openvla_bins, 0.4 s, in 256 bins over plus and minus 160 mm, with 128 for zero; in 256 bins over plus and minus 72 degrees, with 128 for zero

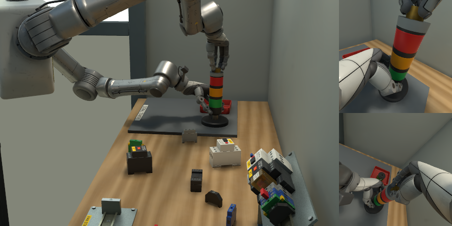R 167 -168 1838, 0 95 32, 43 -29 86, 13, tips 17 38 133, 25 62 134, 5 73 136, -11 64 131. L 172 -12 1889, 49 83 -25, -71 22 -67, 40, tips 14 -24 133, 25 -79 135, 7 -81 136, -11 -73 132. Base. Camera 656, -1 -95 -32

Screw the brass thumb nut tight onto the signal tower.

128 128 128 128 149 135 0 128 127 129 128 128 128 128 126 127 128 128 128 128 128 128 128 128 128 61 128 128 128 128 128 128 128 128 128 128 128 128 128 128 128
